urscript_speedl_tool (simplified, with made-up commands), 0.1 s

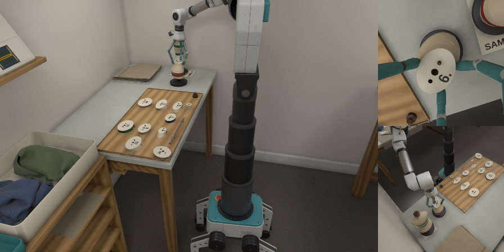R -81 701 1854, -4 100 -5, 94 5 34, 55, tips 0 -42 199, 27 15 198, -24 15 198. Base. Camera 1652, -1 55 84, 100 3 0

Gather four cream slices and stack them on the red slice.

speedl(in_tool([0.001, 0.003, 0.017, 0.00, 0.00, 0.00]), a=5)
rq_move(197)
set_thumb([0.000, 0.000, 0.000])
set_index([0.000, 0.000, 0.000])
set_middle([0.000, 0.000, 0.000])
set_base([0.000, 0.000, 0.00])
